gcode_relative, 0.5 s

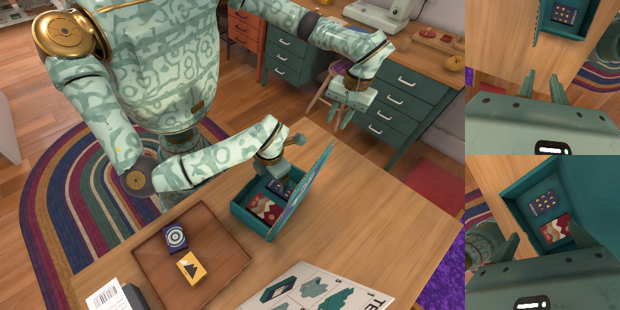R 465 -28 137, 4 21 -98, 96 -28 -2, 98. L 534 189 233, -1 -10 -99, -100 -1 1, 30. Base. Camera 630 -404 746, -39 47 -79, 77 63 0

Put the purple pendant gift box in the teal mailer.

T1 G91 G1 X-43.5 Y-96.4 Z-4.1 A-2.9 B2.8 C-33.6 S97.8
